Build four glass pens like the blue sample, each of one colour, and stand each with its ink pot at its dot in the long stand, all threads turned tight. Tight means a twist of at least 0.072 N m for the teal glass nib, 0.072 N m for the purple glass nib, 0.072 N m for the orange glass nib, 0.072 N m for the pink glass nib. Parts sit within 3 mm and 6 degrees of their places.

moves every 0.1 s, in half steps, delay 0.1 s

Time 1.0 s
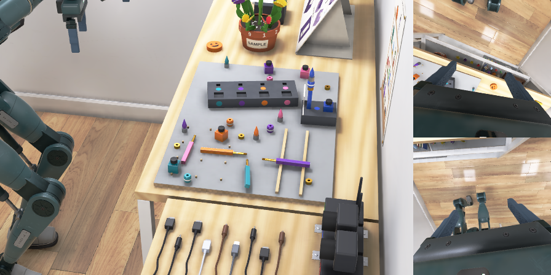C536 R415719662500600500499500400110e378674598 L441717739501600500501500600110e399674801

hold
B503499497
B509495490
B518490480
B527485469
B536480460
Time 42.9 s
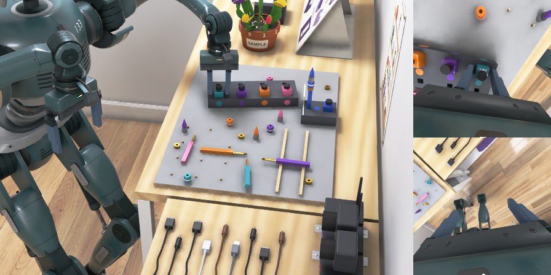C536 R431719552500600500440500420110e364674522 L510774684500599486400500497039e466712753

L500462500500496500500
L499462499504482501500
L497470494510468501500
L495478487510462501500
L493484482510462501500
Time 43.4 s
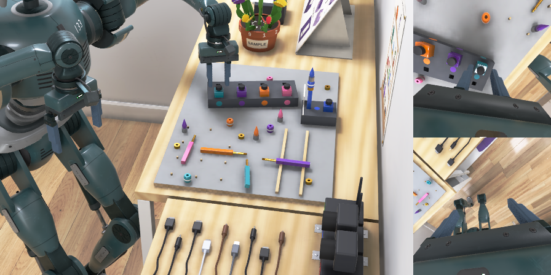C536 R431719552500600500440500420110e364674522 L510766683502599490402500480039e467712753

L491490478510462504500
L491494478510462504481
L490498476510462504500
L488500475509462505500
L489502473509462505500
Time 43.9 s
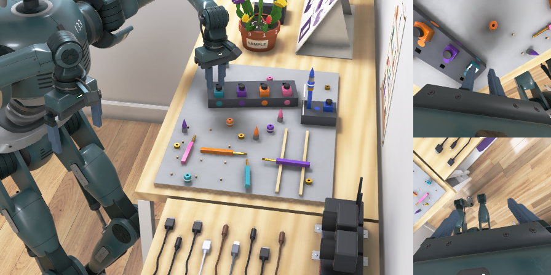C536 R431719552500600500440500420110e364674522 L507764677500600500415500447023e476709748

L488504475510462507500
L488504475509462508500
L488504475507462507500
L488506475507462507500
L487506473506464508500
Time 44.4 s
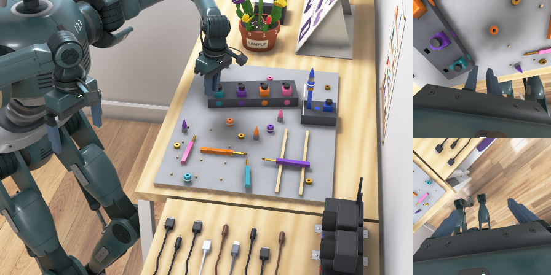C536 R431719552500600500440500420110e364674522 L504765670493600506439500421020e485706740

L487506473504462510500
L487506473504462510500
Re500502500 L488506475503462508500e518490478
L487506473503462508500
L488506472503462508500
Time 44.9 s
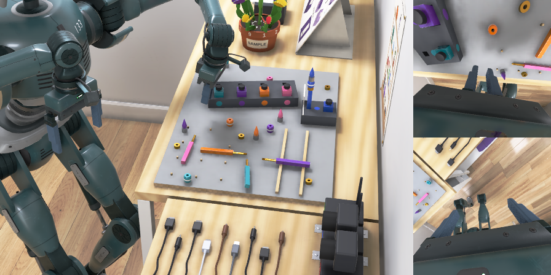C536 R431719551500600500440500420110e364674522 L500766663482598506470500405020e491705733

L488506472503462511500
L487506471500462511500
L487506471499462510500
L487506471499464510500
L488506469499462510500
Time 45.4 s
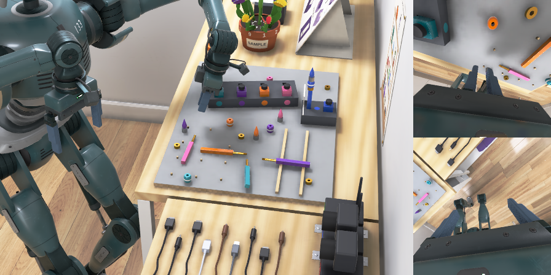C536 R431719552500600500440500420110e364674522 L497768655471596498506500400020e495704729

L489506471499462510500
L489506471499462510500
L488506469497462509500
L489504468496462510500
L491504469495464509500
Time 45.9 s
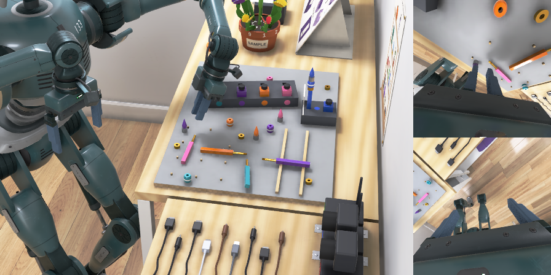C536 R431719551500600500440500420110e364674522 L494770647466593485540500408020e496705727

L491506469495462509500
L488506469495462509500
L491506469493462507500
L491506469493462507500e494500506
L492506468492462506500e496500504
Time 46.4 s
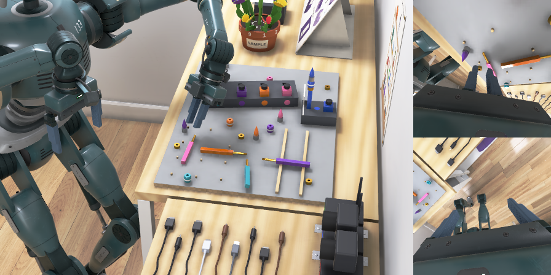C536 R431719552500600500440500420110e364674522 L491772637467588466572501431020e495706728

L494504469492462506500e496502504
L492506470490462507500e493502507
L494508469490462504500
L495508470492464503500
L495510473492468503500
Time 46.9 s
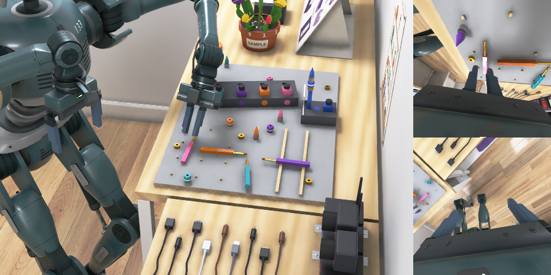C536 R431719552500600500440500420110e364674522 L489773629478583449592500460020e494707729

L497510480492472503500
L498508487494478503500
L498506493496486502500
L500504497499494501500
L500502500500498500500
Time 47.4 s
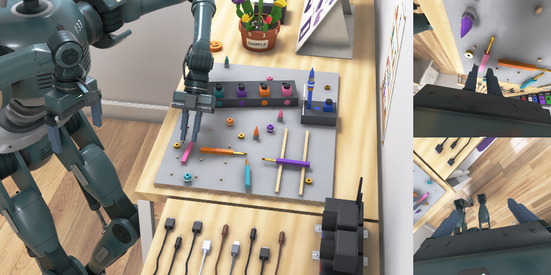C536 R431719551500600500440500420110e364674522 L489775626486580442597500476020e494708729

hold
hold
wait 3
L503506500
L504514501
L503524503
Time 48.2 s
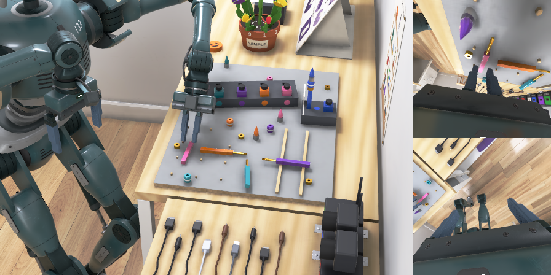C536 R431719552500600500440500420110e364674522 L489776626486580442597500476020e494708729

L501528501
L500522500
L500514500
hold
hold
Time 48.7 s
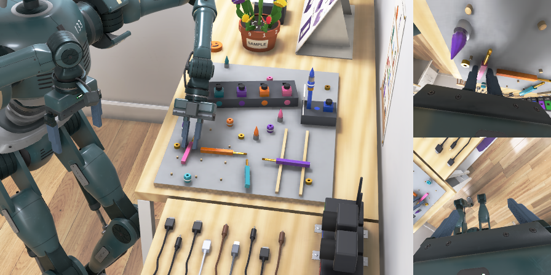C536 R431719551500600500440500420110e364674522 L489782626486580442597500476020e495710728

L500500500500500500480
hold
hold
hold
hold
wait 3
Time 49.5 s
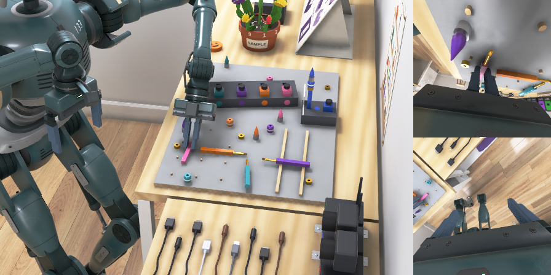C536 R431719552500600500440500420110e364674522 L489782626486580442597500476011e495710728

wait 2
L501484501
L504468504504504498500
L516464521513512495500
L529466539522520494500
L539468551528524491500
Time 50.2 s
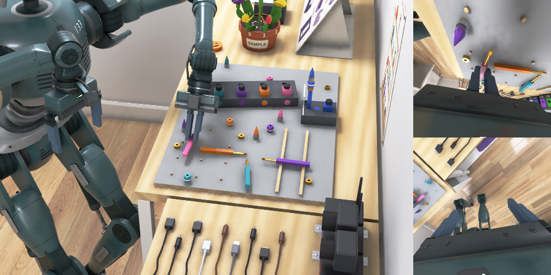C536 R431719551500600500440500420110e364674522 L493775631484585451595500469011e494707730

L544474556529524489500
L547478558528524488500
L548478557527526487500e500484497
L548478557527526484500e501482496
L549476555527526484500
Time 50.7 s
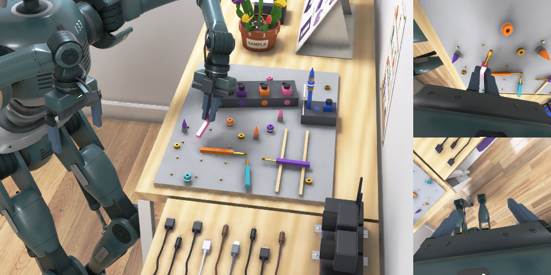C536 R431719552500600500440500420110e364674522 L504768644485596475586500450011e494705730

L551476557525524482500
L551476557525524482500
L551476557524526481500
L551476554522526480500
L551474554521524478500
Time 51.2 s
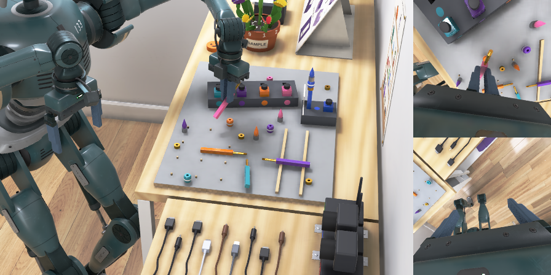C536 R431719551500600500440500420110e364674522 L518761661501600501571500429011e493702731

L552474555521524475500
L552474553518524476500
L553474551518524476500
L553472551518524476500
L552472553516526474500
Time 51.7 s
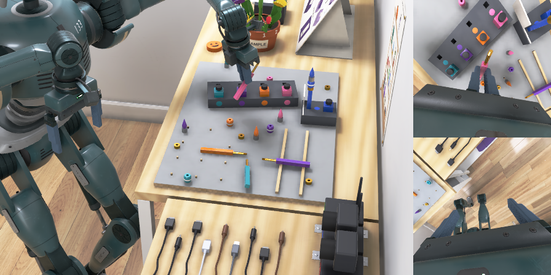C536 R431719552500600500440500420110e364674522 L531755674522596515555500416011e490703735

L552474550515526473500
L552476550512524473500
L555478550511524471500
L555482550511524471500
L555490550509524473500
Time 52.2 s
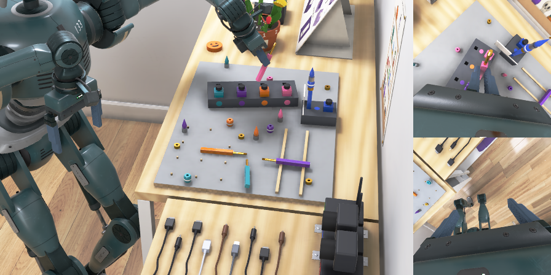C536 R431719552500600500440500420110e364674522 L546748688549585518534500406011e482707743

L555500550508526472500e451528534
L549516544506526470500e450530532
L543530536504524470500e451530528
L530538523501520473500e461518521
L517542511502518477500e466514518
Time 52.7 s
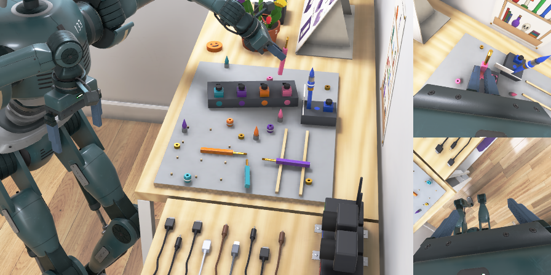C536 R431719552500600500440500420110e364674522 L559751700573568509512500401011e470713751

L507536504501514484500e479508510
L503520500498508490500
L500512500500504494500
hold
hold
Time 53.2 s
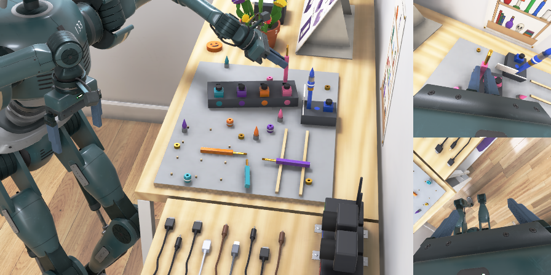C536 R431719551500600500440500420110e364675522 L561758701581559502503500400011e465715754

hold
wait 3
L499500499499500501500
L497502500
L497504500
L497506500
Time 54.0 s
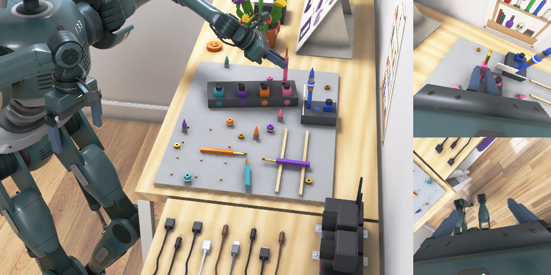C536 R431719552500600500440500420110e364675522 L560759701580560502503500400011e465715754

L500506500
L500508500
L500510500
L500512500
hold
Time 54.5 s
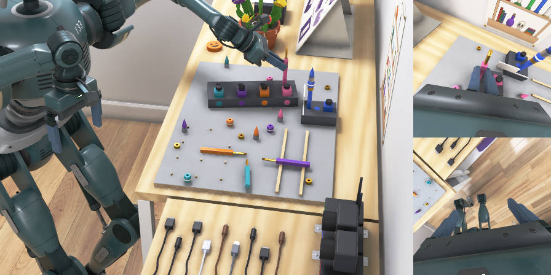C536 R431719551500600500440500420110e364675522 L560760701581559502503500400011e465715754

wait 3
L497508500
hold
L496508499
hold
hold
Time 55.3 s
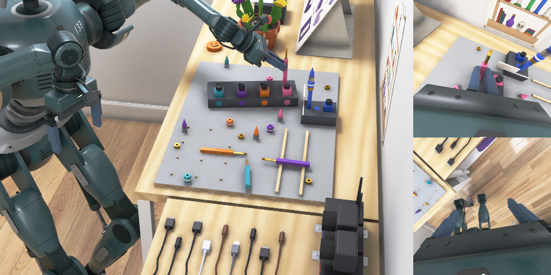C536 R431719551500600500440500420110e364675522 L560760701581558502503500400011e465715754

hold
L497502500
L497496500
L497492500
L499490499
hold
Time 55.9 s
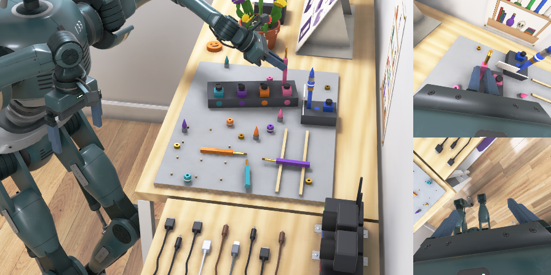C536 R431719551500600500440500420110e364675522 L560760701580560502503500400011e465715754

hold
L501498501
hold
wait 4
L501502501
hold
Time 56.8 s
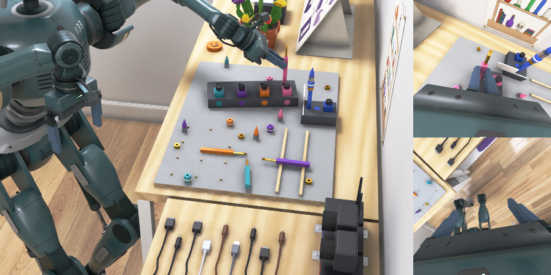C536 R431719552500600500440500420110e364675522 L560759701580560502503500400011e465715754

L500504500
L500504500
L500506500
L500508500
L500510500
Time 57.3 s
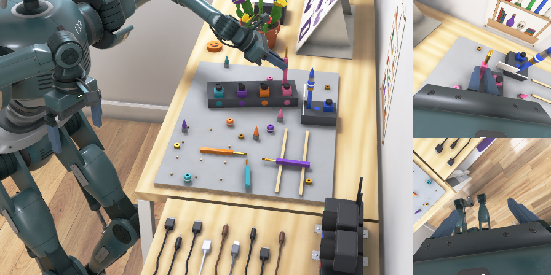C536 R431719552500600500440500420110e364675522 L560760701580560502503500400011e465715754

L500508500
hold
hold
hold
L500506500
L500512500
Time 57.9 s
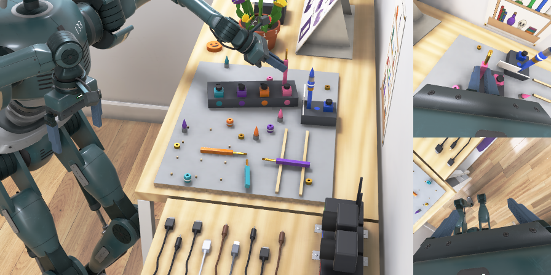C536 R431719551500600500440500420110e364675522 L560761701580560502503500400011e465715754

L500518500
L500522500
L500518500
L499512499
hold
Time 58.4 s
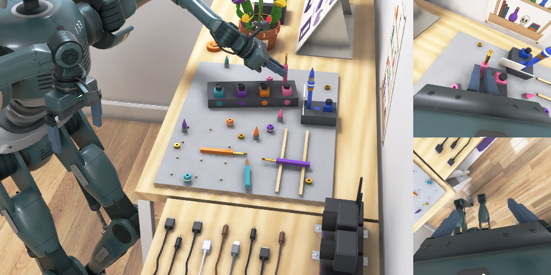C536 R431719552500600500440500420110e364675522 L560766701580560502503500400011e466714753

L500502500
hold
hold
L500500500500500500512
hold
hold
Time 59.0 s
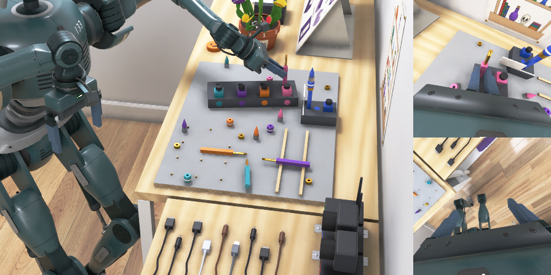C536 R431719551500600500440500420110e364675522 L560766701580559502503500400020e466714753

hold
hold
hold
L500480500
L500458500500500503503
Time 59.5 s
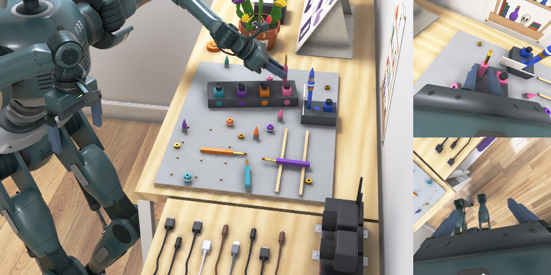C536 R431719551500600500440500420110e364675522 L560766701580559502503500400023e466714753

L499436499499500510500e490506504
L494424494500502520500e500506500
L487422482501504528500
L478428468499504535500
L469448451501504537500
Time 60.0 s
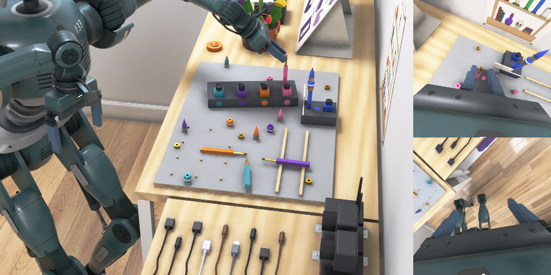C536 R431719552500600500440500420110e364674522 L559750699572570501501500400026e467715753

L459468436501504537500
L454490426501504537500
L452506423501504537500
L450520425501504537500
L452528426501504537500
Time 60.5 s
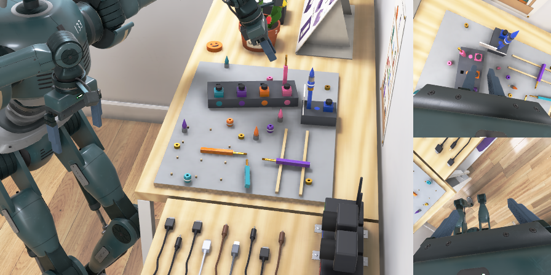C536 R431719551500600500440500420110e364674522 L548742682544590499497500400026e481707744

L453534427502504538500
L455536432504504537500e545472444
L455538432502504535500
L456538433502504535500
L453542430502504538500
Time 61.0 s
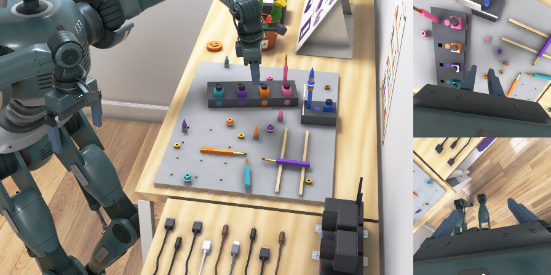C536 R431719551500600500440500420110e364674522 L535751663512599500493500400026e494700730

L453540430502504538500
L453538433502504535500
L455538435502504535500
L456538433504504537500
L455536432504504537500
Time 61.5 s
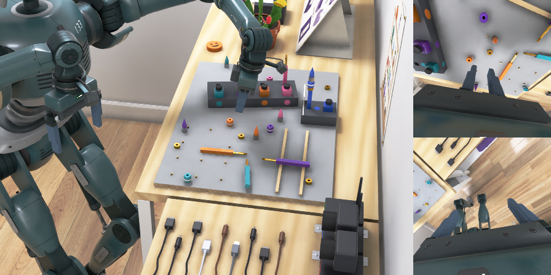C536 R431719552500600500440500420110e364674522 L523762644477597503490500401026e504700711

L455536432505504535500
L456536436504504534500
L463534446504504531500e508528425
L474528461502502524500
L484520476502500516500
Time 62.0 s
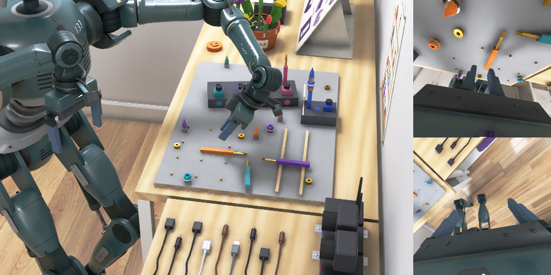C536 R431719551500600500440500420110e364674522 L511772627447584508485500401026e509707689

L493514490502500507500
hold
hold
hold
hold
hold
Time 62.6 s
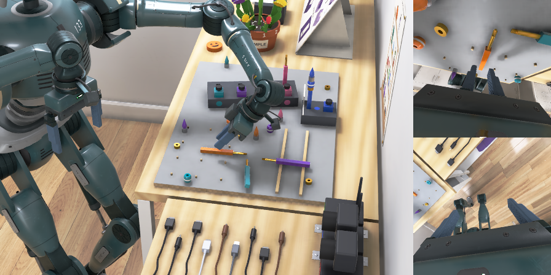C536 R431719552500600500440500420110e364674522 L509775623441580509485500401026e509710683

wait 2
L500508500
L501516499
L501524499
L500526500
L500522500
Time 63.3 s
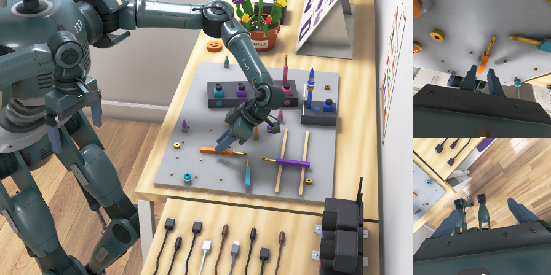C536 R431719551500600500440500420110e364674522 L509779623441580509485500401026e509712683

L500516500
hold
hold
L500500500500500500474
hold
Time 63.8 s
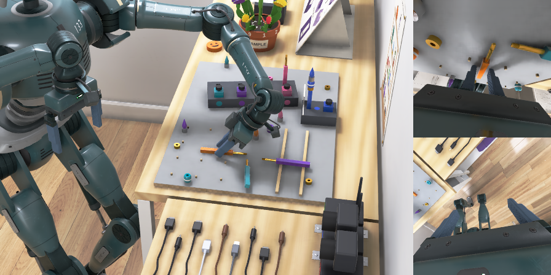C536 R431719552500600500440500420110e364674522 L509782623441580509485500401026e509713682

hold
hold
hold
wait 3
L500484500499500499500
L503468506498500493500
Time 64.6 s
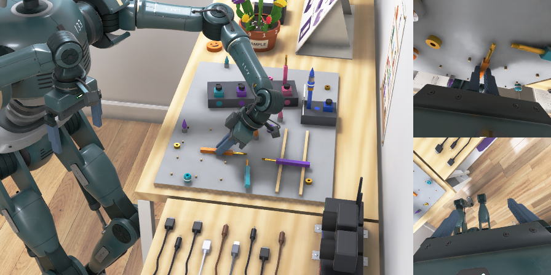C536 R431719552500600500440500420110e364674522 L509782623441580509485500401011e509713682

L513460524497498483500
L521462545495498473500
L525464560496496466500
L530466567496496463500
L531468569496496463500
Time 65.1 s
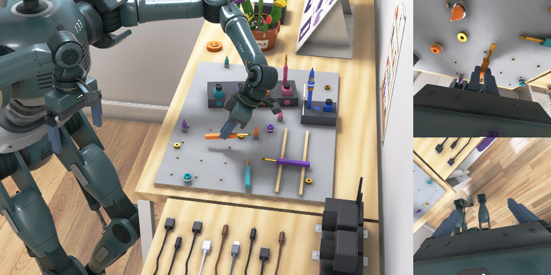C536 R431719552500600500440500420110e364674522 L514771634461592505488500401011e507703701

L533470570496496463500
L531470571496496463500
L531470569496496463500
L533466570496496463500
L533466570498496462500
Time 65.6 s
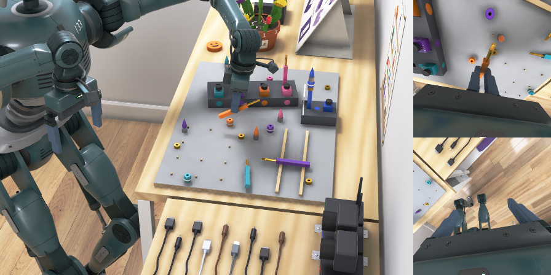C536 R431719551500600500440500420110e364674522 L521764651491600501491500400011e500701720

L531466569498496462500
L533466570498496462500
L531466571499496463500
L531468571499496463500
L533470573499496463500
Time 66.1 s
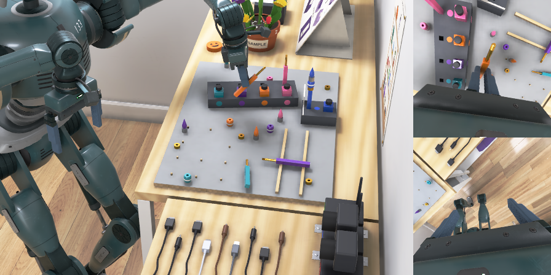C536 R431719552500600500440500420110e364674522 L530755670526596499495500400011e485705740

L534476574499496463500e430536550
L533484576499496463500e425544550
L531496574499496463500e423544540
L530516570501496462500e422532536
L528534560501496462500e426526529
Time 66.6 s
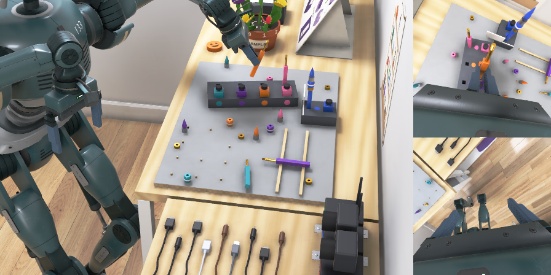C536 R431718552500600500440500420110e364674522 L540749692561580500499500400011e462716755

L519546543499496466500
L510542521499496472500
L503536508501498479500
L503524503501500487500
L501512501500500494500
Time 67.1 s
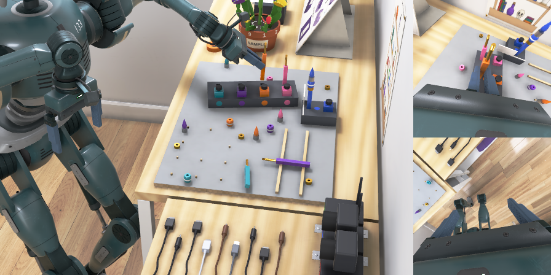C536 R431719552500600500440500420110e364674522 L543759700578562502502500400011e453720758

hold
hold
hold
hold
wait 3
L499502499500498500500
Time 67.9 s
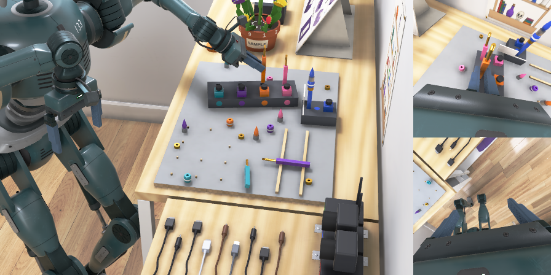C536 R431719552500600500440500420110e364674522 L544761700580560502502500400011e452720758

L499504499
L500506500
L500508500
L500510500
L500512500
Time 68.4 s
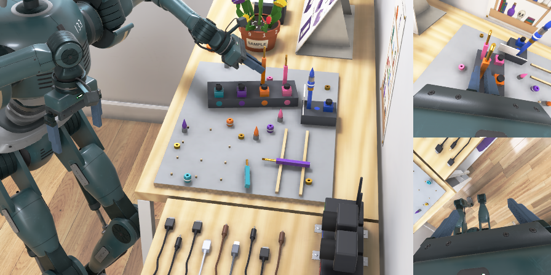C536 R431719552500600500440500420110e364674522 L543762700580560502503500400011e453720758

L499512501
hold
hold
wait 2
L497508500
hold
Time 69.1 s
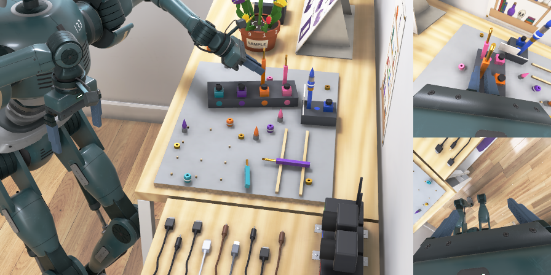C536 R431719551500600500440500420110e364674522 L543763700581559502503500400011e453720758

L497506500
hold
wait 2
L499504499
L499510499
L500520500
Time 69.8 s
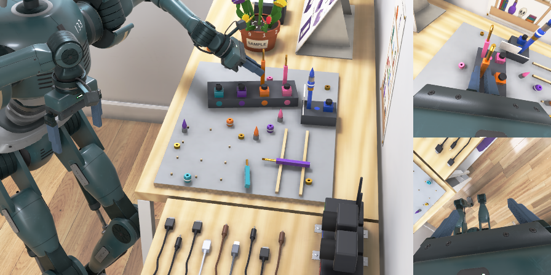C536 R431719552500600500440500420110e364674522 L543765700580560503503500400011e453720758

L500524500
L500520500
L500512500
hold
hold
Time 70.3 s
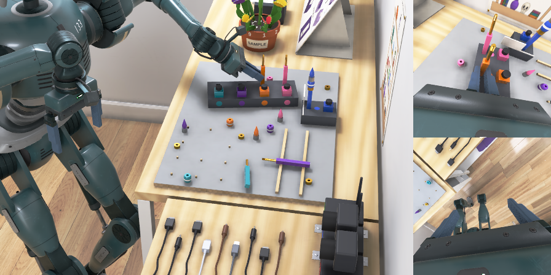C536 R431719552500600500440500420110e364674522 L543769700580560502503500400011e454720757

hold
L500500500500500500512
hold
hold
hold
